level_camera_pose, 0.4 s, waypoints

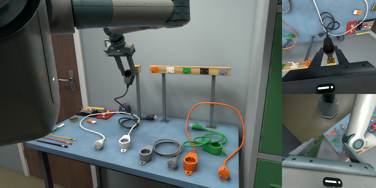R 163 -143 589, 0 100 0, -36 0 93, 128. L -74 199 1068, 19 89 42, -92 0 40, 49. Camera 494, -1 28 96, 100 5 0
R541464397500600500464500593128 L482550517519589542408500540049

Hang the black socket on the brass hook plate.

L483553520524582552409501540039
